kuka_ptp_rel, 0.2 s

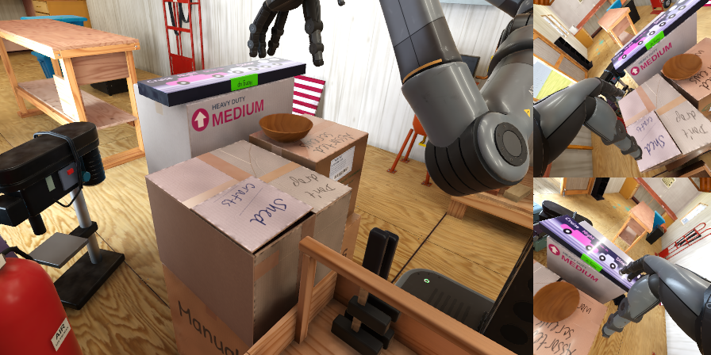R joints 107 33 -62 67 -108 91 -126, 602 73 1164, 0 0 -100, 100 0 0, 96, tips 17 -13 122, 29 106 124, 6 107 125, -18 107 121. L joints -8 65 51 130 80 -104 18, 396 459 1091, 0 0 -100, -100 0 0, 96, tips 17 13 122, 29 -106 123, 6 -107 125, -18 -107 121. Torso joints 579. Camera 0 955 1200, 58 -64 -50, -73 -68 2

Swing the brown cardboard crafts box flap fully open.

R: PTP_REL {A1 0.00, A2 -0.06, A3 -0.01, A4 -0.07, A5 -0.02, A6 -0.02, A7 -0.02}
L: PTP_REL {A1 -0.04, A2 0.01, A3 -0.03, A4 -0.04, A5 -0.01, A6 0.06, A7 -0.03}
L: SET_middle({middle_x 0.0, middle_y 1.0, middle_z 0.0})
L: SET_ring({ring_x 0.0, ring_y 1.0, ring_z 0.0})
